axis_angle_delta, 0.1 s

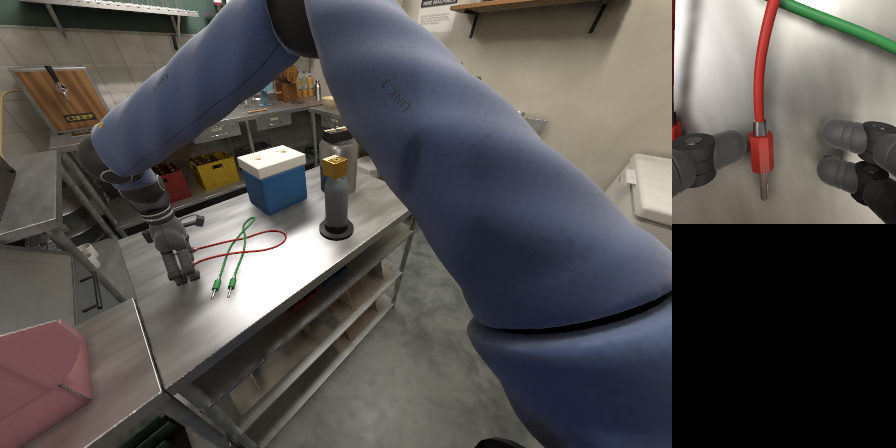R 655 308 850, -1 -2 -100, -96 -29 1, 52, tips 0 -39 163, 15 36 164, -15 36 163. Base. Camera 141 -18 1342, 78 -16 -60, -20 -98 0

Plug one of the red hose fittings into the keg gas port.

position: 0.2 0.1 -0.8; rotation: -0.17 0.30 0.94 2.1; gripper: 4.8; thumb: 0.0 0.2 -0.2; index: 0.0 -0.4 -0.3; middle: 0.0 -0.4 -0.3
base: 0.0 0.0 0.0
